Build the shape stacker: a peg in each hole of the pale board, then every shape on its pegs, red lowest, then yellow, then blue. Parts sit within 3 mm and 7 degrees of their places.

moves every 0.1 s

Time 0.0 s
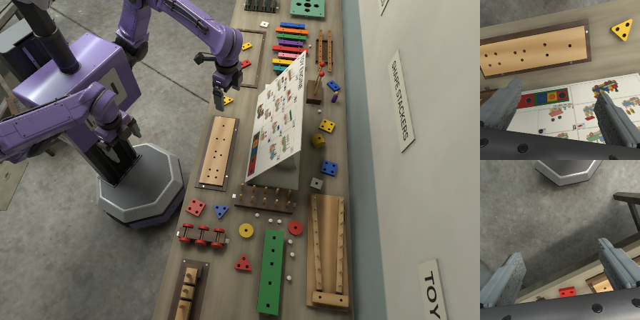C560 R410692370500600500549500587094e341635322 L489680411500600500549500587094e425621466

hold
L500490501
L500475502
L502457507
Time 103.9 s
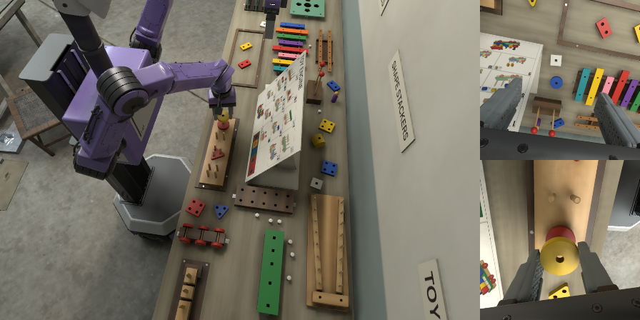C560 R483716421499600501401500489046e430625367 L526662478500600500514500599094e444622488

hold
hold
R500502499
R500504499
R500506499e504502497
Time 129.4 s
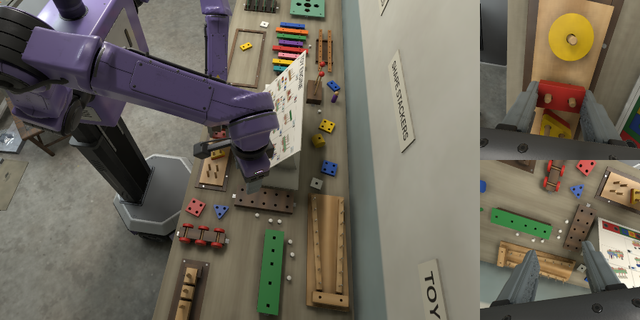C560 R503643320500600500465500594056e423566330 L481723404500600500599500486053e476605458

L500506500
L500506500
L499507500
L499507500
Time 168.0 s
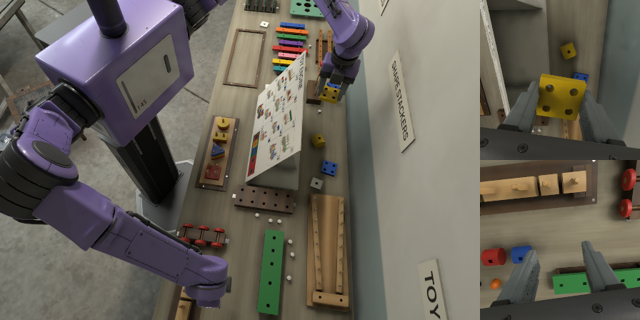C560 R483700268500600500506500600056e427588292 L566663401501600500594499467051e521592470

L445468464500495501500e488475487
L439482465500494500500e488476485
L435500468500494501500e490480485
L433514472500495501500e492484483
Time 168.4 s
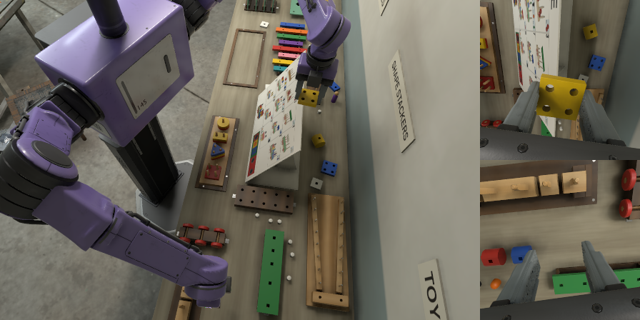C560 R483700268500600500506500600056e426588292 L545654388501600500596499473051e517584466

L434527475500496501500e496489480
L436534478500496501500
L438539480500497501500
L439542482499497501500
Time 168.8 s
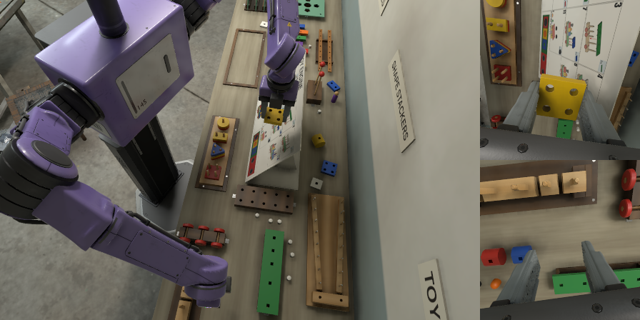C560 R483700268500600500506500600056e426588292 L524664380501600501598500478051e515579456

L440544483
L440546484499498501500e498500453
L442548485499498500500e495503447
L444551486e492507441
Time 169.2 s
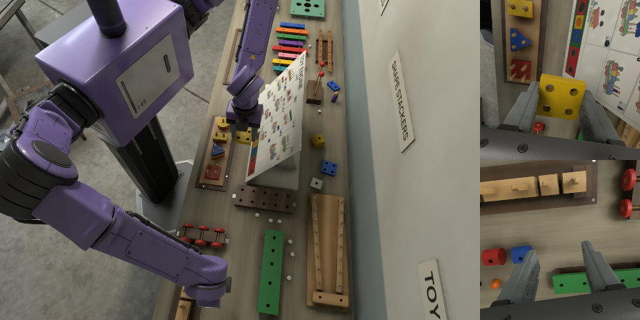C560 R483700268500600500506500600056e427588292 L502680374501600500598500481051e514578439

L447554487499498501500
L449555488500498501500
L456555490500498501500
L465552492499498501500e478523444
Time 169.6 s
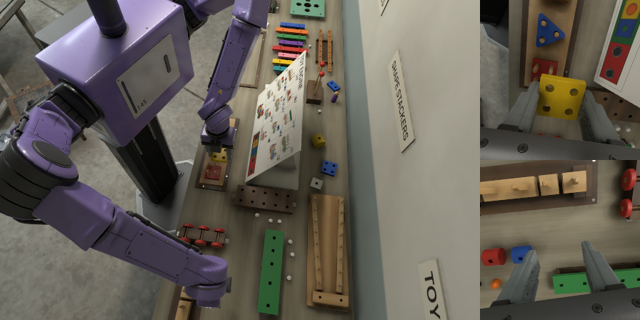C560 R483700268500600500506500600056e427588292 L482703368501600501599499484051e507583415

L477544495e484522459
L487533497e489518472
L495519500499499500500e493511485
Le497505494
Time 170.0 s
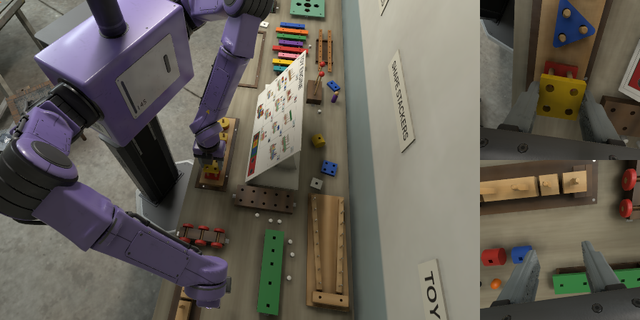C560 R483700268500600500506500600056e427588292 L476716367500600500599500486051e503590403

hold
L500500500
hold
hold
L500502500
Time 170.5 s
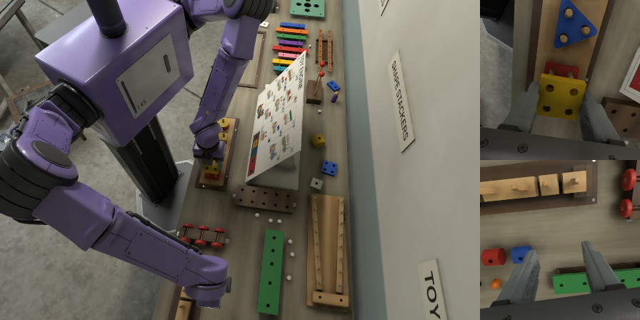C560 R483700268500600500506500600056e427588292 L476716367500600500599500486051e503590403

L499504500
L499505500
L499506500
L500506500
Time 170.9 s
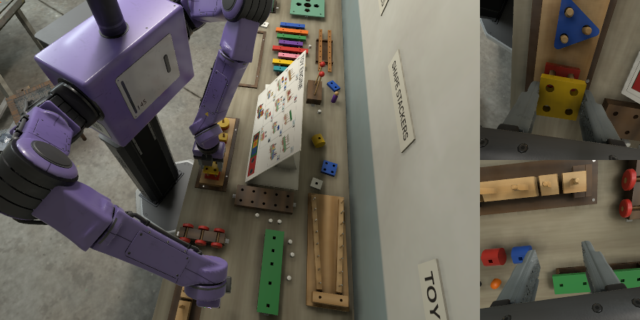C560 R483700268500600500506500600056e427588292 L475718367500600500599500486051e502591401

L500507500
L500506500
L500506500e503507498
L500506500
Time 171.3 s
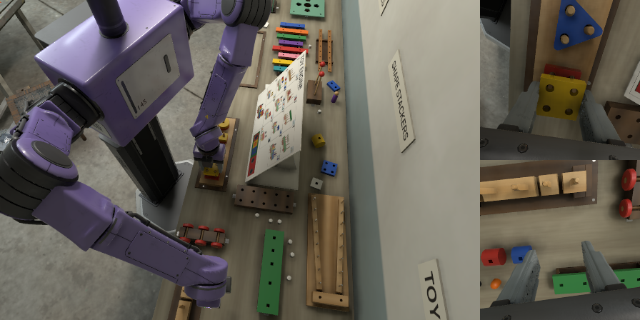C560 R483700268500600500506500600056e427588292 L475720367500600500599500486051e502593400

L500507500
L500507500e504508498
L500507500
L500506500
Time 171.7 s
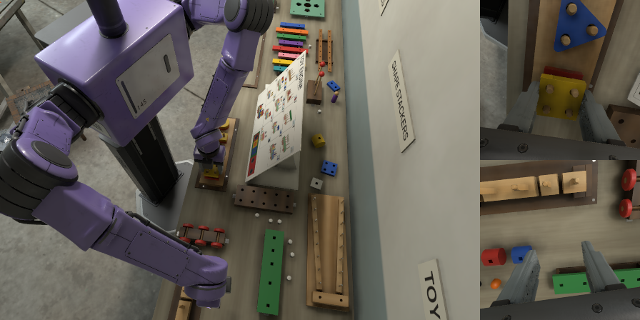C560 R483700268500600500506500600056e427588292 L475723367500600500599500486051e503596399

L500506500e504508499
L500506500
L500506500
L500506501e503507499
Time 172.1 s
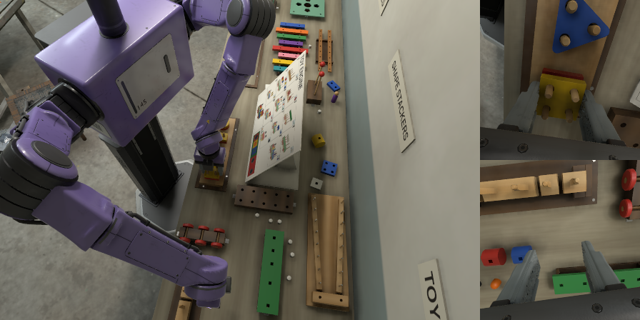C560 R483700268500600500506500600056e426588292 L476726367500600500599500486051e504598399

hold
L500502500
hold
hold
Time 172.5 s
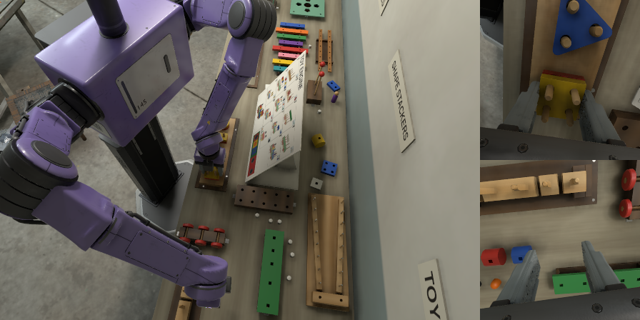C560 R483700268500600500506500600056e426588292 L475726367500600500599500486051e505600399

L500501500500500500510
L500501500500500500509
hold
hold
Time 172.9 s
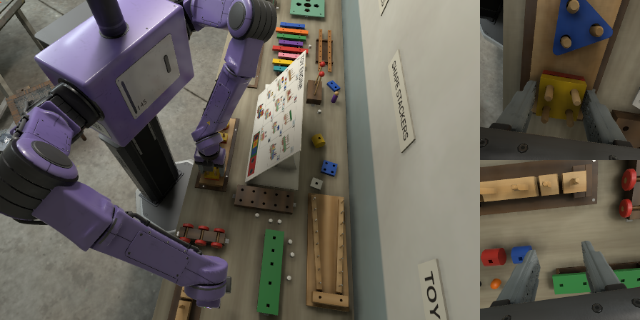C560 R483700268500600500506500600056e426588292 L475727367500600500599500486060e505600399

hold
hold
R500486500 L500483500
R499470499 L500466498
R497451496 L500449494e507470527
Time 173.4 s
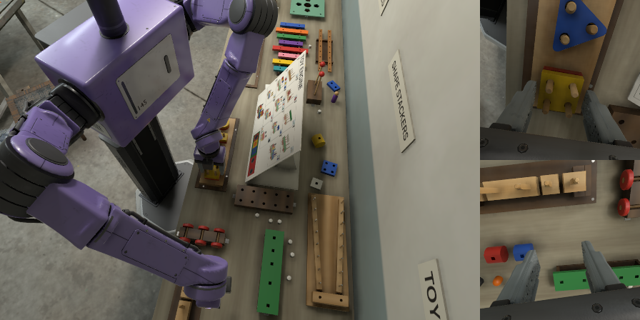C560 R483696268500600500506500600056e425585293 L476721366500600500599500486060e506596401

R493442493 L499443490e508472530
R491441487 L498446486e506477526
R491449484 L498454486e503483520
R498460492 L499465494
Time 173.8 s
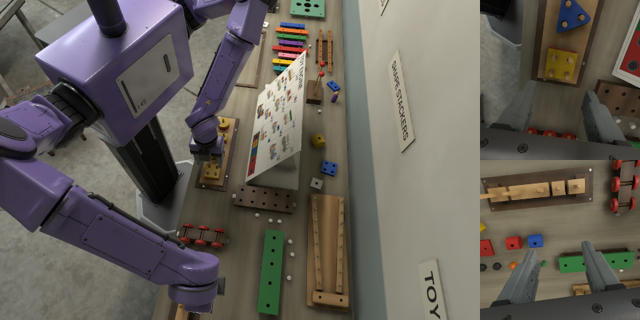C560 R480675264500600500506500600056e415577296 L475702362500600499599500486060e508587411

R505473504 L500475505
R509492514 L501493514
R508511517 L502509516
R506525512 L502522511
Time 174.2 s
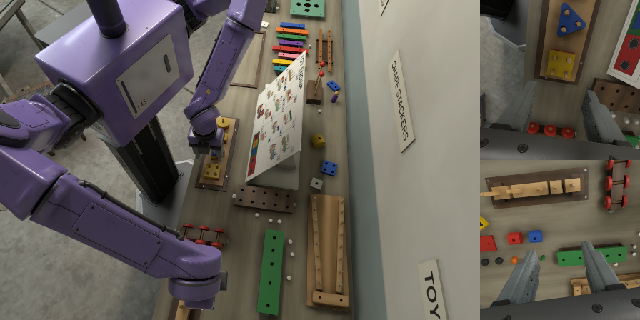C560 R482670267500600500506500600056e415575298 L475697366500600499599500486060e508583415

R503529505 L501525505
R501520500 L500518501
hold
R499501501
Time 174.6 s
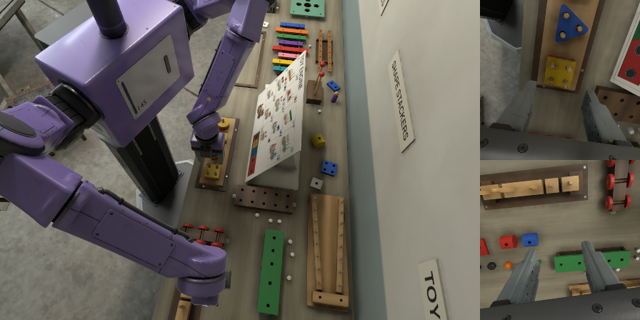C560 R483678268500600500506500600056e419577297 L476704367500600500599500486060e507586412

hold
hold
L500500499 B500500499
B500500490
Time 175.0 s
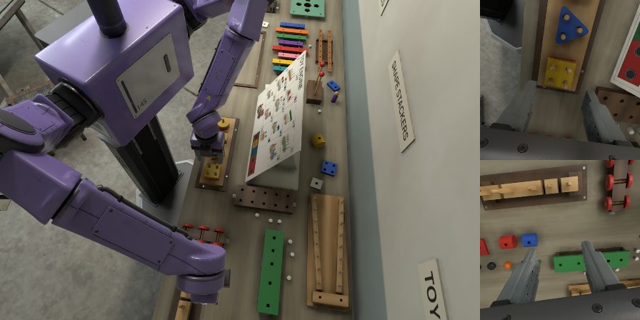C560 R483678269500600500506500600056e418577297 L476704367500600500599500486060e507586412

B500500472
L499500500 B500500454
R497499499 B500500442
L498500499500501500500 B500500440
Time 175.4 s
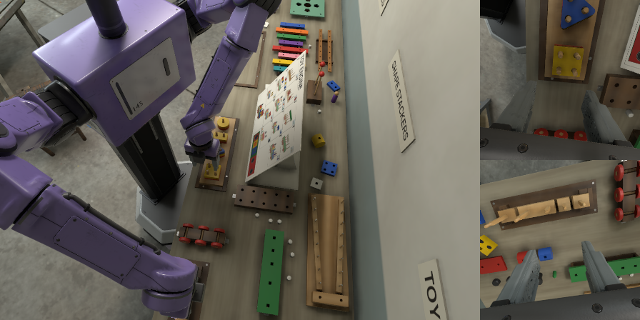C560 R467677262500600500517500598056e406577297 L471704360500600500597500475060e507586401

R498500499 B500500445
B500500459
B500500478
R503499502
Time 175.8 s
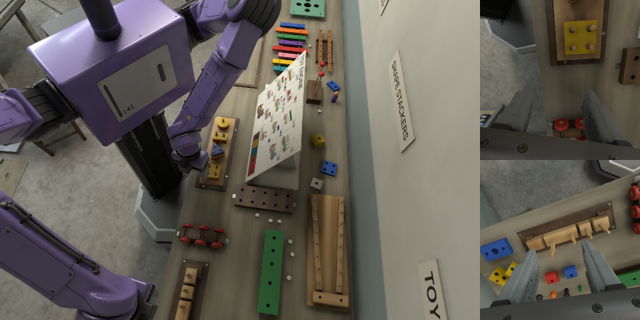C560 R447678256500600500530500596056e392577299 L464704353500600500592500462060e506586389

L502500501500499500500
R503500501
hold
hold
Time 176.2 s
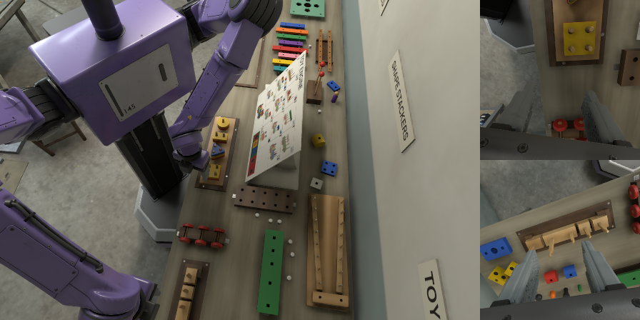C560 R449678256500600500529500596056e392577299 L464704353500600500593500463060e506586389

hold
hold
L502500499500500500506
L511503492
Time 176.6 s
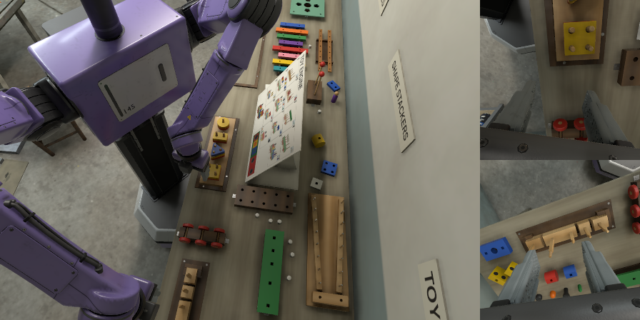C560 R449678256500600500529500596056e392577299 L464704353500600500593500463066e506586389

L523507483501500500500
L538511473
L550513466502500499500e525527501
L556514463502499499500e525530501
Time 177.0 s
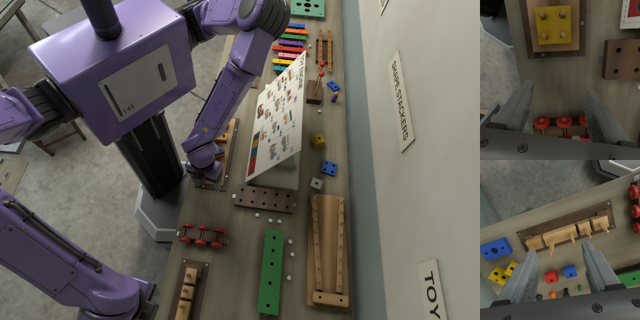C560 R448678256500600500529500596056e392577299 L476708344500600501593500463066e512592390

L559514463502499499500e522532500
L560512464502500498500e517529500
L561510466502500498500e514530499
L562508468502500498500e511530498
